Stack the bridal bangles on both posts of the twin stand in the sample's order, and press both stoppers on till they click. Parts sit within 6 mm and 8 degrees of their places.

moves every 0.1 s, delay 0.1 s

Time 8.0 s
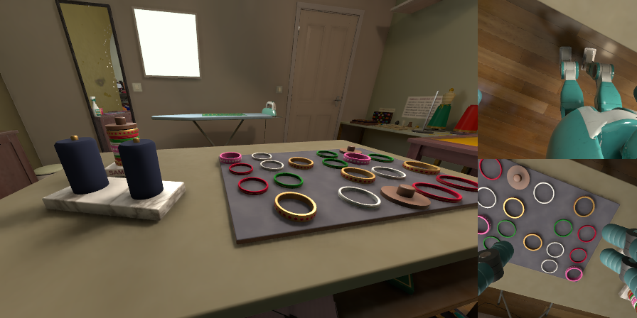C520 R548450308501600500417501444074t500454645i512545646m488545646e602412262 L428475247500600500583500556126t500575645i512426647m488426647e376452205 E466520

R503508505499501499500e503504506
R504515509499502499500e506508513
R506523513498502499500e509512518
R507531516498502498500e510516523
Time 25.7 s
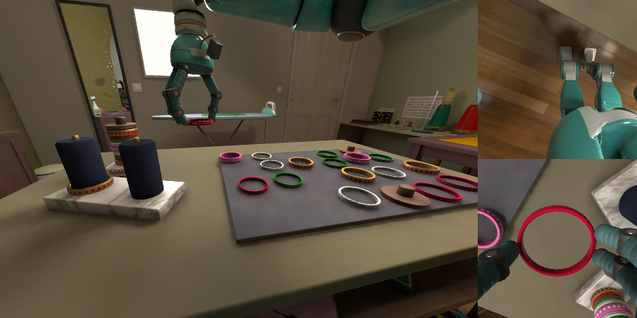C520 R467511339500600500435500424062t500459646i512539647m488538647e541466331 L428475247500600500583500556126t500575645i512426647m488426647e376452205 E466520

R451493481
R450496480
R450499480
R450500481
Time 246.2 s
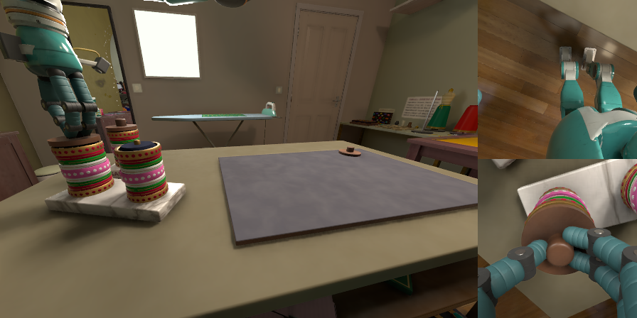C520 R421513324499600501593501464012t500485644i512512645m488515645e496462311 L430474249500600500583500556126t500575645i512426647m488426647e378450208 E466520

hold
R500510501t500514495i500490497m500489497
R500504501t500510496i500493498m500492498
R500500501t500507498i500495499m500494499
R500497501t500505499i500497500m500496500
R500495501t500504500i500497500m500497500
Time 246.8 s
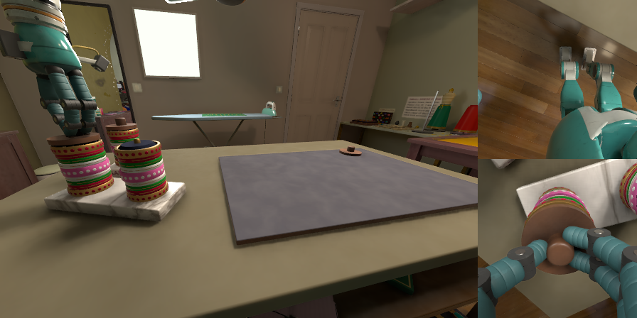C520 R420515321500600500593500464013t500484645i512513646m488516646e494463308 L428476247500600500583500556126t500575645i512426647m488426647e376452205 E466520

R500494501t500503499i500498499
R500494501t500502499i500498499m500497499
Ri500498499
Rt500501500i500499500m500497499
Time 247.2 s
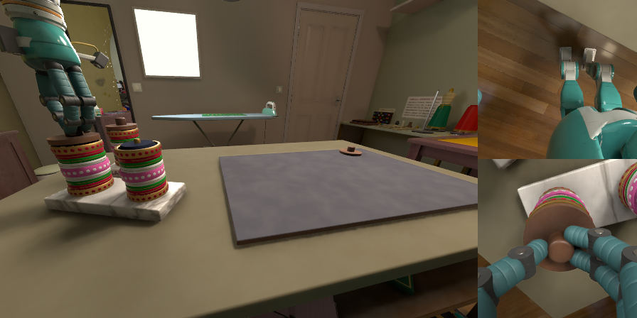C520 R420513321500600500593500464014t500484645i512514646m488518647e494462308 L428475247500600500583500556126t500575645i512426647m488426647e377452205 E466520

hold
hold
R500499500
R500498500t500501499
hold
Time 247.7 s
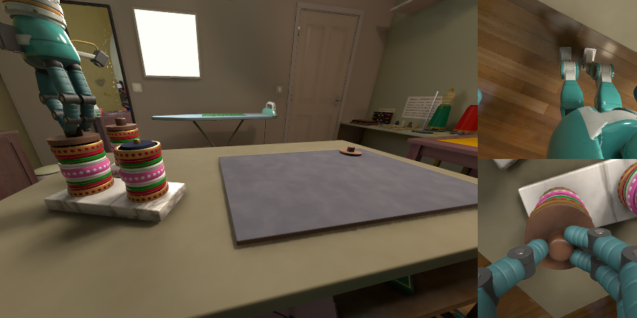C520 R420513321500600500593500464015t500484646i512514647m488518648e494462308 L428476247500600500583500556126t500575645i512426647m488426647e376452205 E466520

hold
Rm500497499
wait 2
R500500500t500498500i500503500m500500499
Rt500492500i500508500m500505499
Rt500489500i500512500m500508499
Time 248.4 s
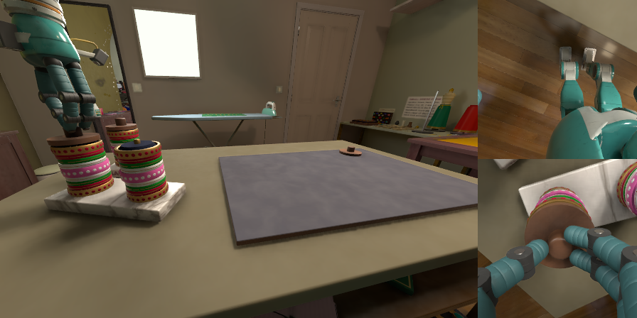C520 R420513321500600500593500464018t500482645i512516646m488519647e494462308 L428476247500600500583500556126t500575645i512426647m488426647e376452205 E466520

R500500500i500511500
Ri500507500
hold
hold
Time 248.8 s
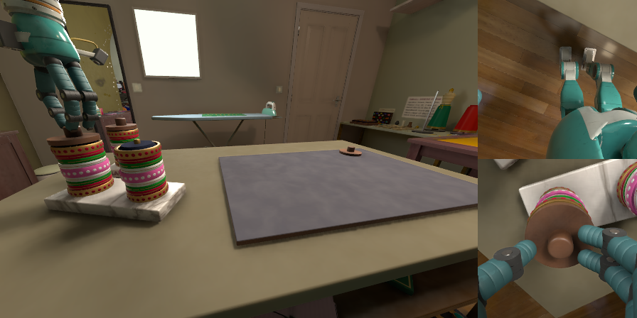C520 R420512321500600500593500464036t500473645i512526647m488526646e494462308 L428476247500600500583500556126t500575645i512426647m488426647e376452205 E466520

hold
R500500500
hold
R500499500
R500497500
R502489501
R508481502
R522476508
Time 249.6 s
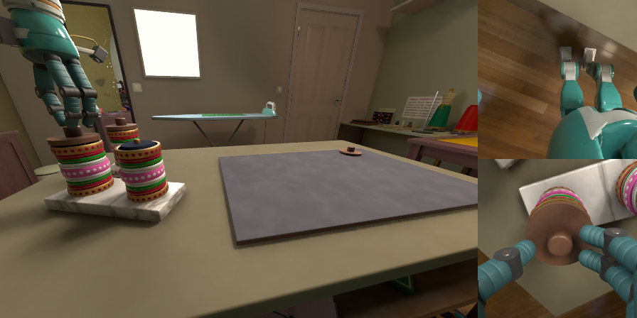C520 R421509322500600500593500464036t500473645i512526647m488526646e495460309 L428476247500600500583500556126t500575645i512426647m488426647e376452205 E466520

R537476514
R547483518
R551491518
R552497519
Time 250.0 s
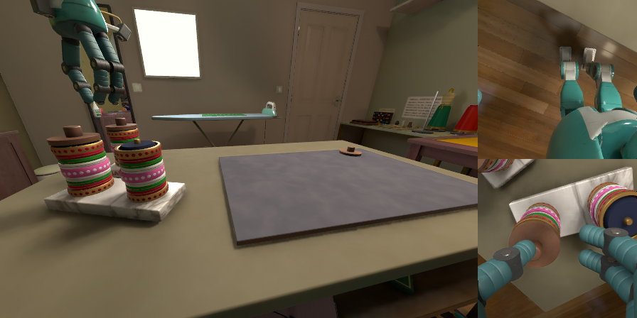C520 R437501328500600500593500464036t500473645i512526647m488526646e514457321 L428476247500600500583500556126t500575645i512426647m488426647e376453205 E466520

R552500519
R552503519
R552505519
R552506519
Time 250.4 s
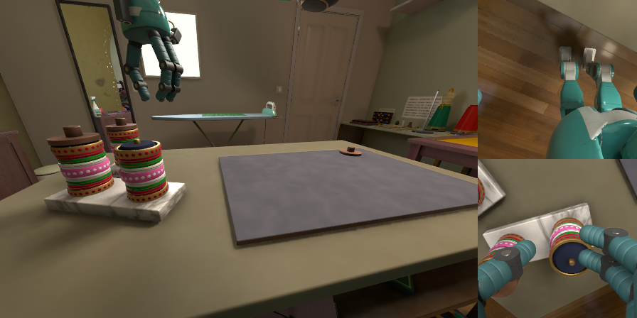C520 R459501336500600500593500464036t500473645i512526647m488526646e536458329 L428476247500600500583500556126t500575645i512426647m488426647e376452205 E466520

R551507519
R551508519
R551509519
R550510519501500500500
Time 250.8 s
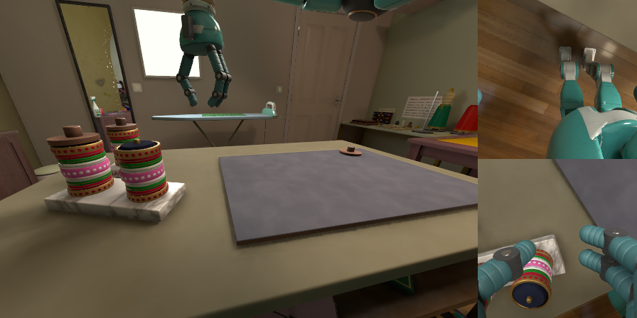C520 R482504344500600499593500464036t500473645i512526647m488526646e557460330 L428476247500600500583500556126t500575645i512426647m488426647e376452205 E466520

R550511519
R551511519
R551511519
R550512519
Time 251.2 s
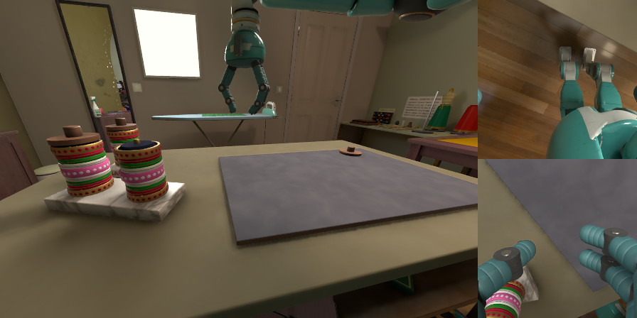C520 R504509353499600500593500464036t500473645i512526647m488526646e577460326 L428476247500600500583500556126t500575645i512426647m488426647e376452205 E466520

R549512519
R550512519
R550513519
R550513519501500499500
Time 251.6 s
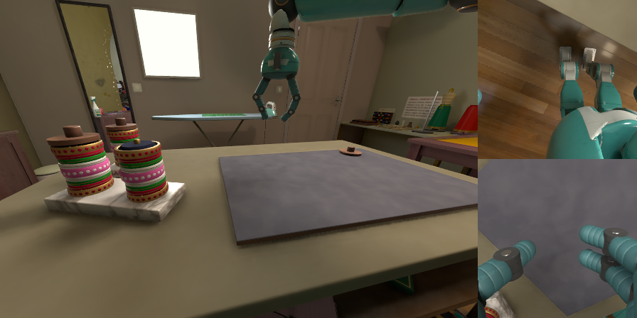C520 R526514361500600499593500464036t500473645i512526647m488526646e591459319 L428476247500600500583500556126t500575645i512426647m488426647e376452205 E466520

R550513519
R550513519
R550514519
R550514519501500500500
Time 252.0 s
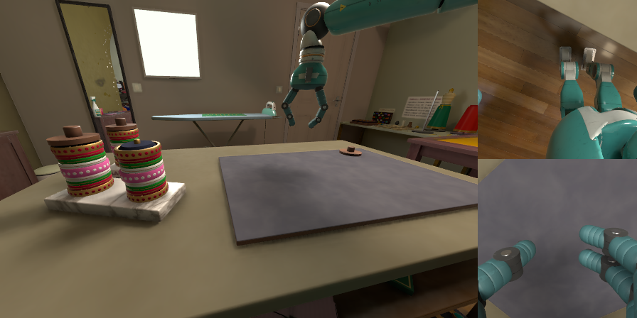C520 R547520369500600499593500464036t500473645i512526647m488526646e599458313 L428476247500600500583500556126t500575645i512426647m488426647e376452205 E466520

R550514519
R549514519
R549515520
R549515520
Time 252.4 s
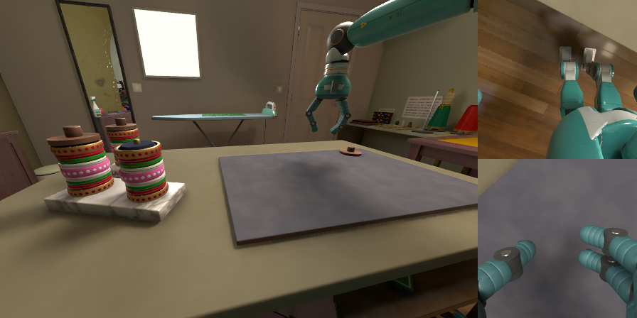C520 R569527377500600499593500464036t500473645i512526647m488526646e602458311 L428476247500600500583500556126t500575645i512426647m488426647e376452205 E466520

R550515519501500500500
R549515518
R546514517
R537511514e492510508
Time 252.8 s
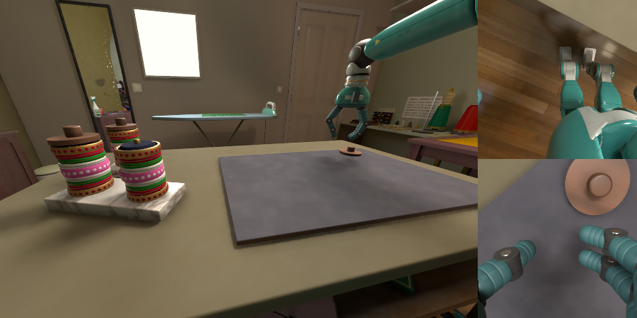C520 R590533385499600499593500464036t500473645i512526647m488526646e601463312 L428476247500600500583500556126t500575645i512426647m488426647e376452205 E466520

R526507510
R513503506501500499500
hold
R500500500
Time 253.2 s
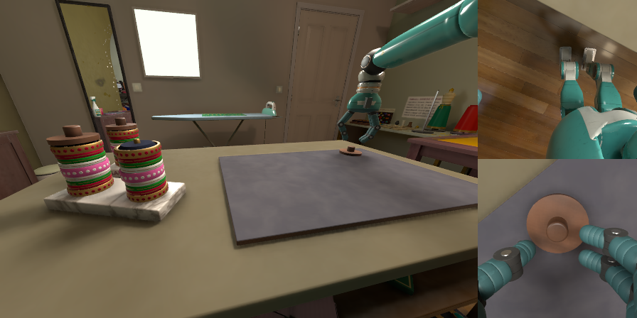C520 R600536389500600500593500464036t500473645i512526647m488526646e599465314 L428476247500600500583500556126t500575645i512426647m488426647e376452205 E466520

hold
R499501500t500499500
R498506501t500501500i500499500m500499500
R497511502t500502500i500498500m500498500
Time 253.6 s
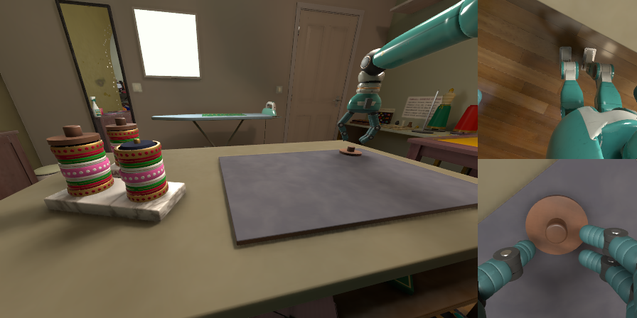C520 R599537389500600500594500465036t500473645i512526647m488526646e599465315 L428476247500600500583500556126t500575645i512426647m488426647e376452205 E466520

R498515502t500501500i500499500m500499500
R499515501t500501500i500499500m500499500
R500512500i500499500m500499500
R500508500t500501500
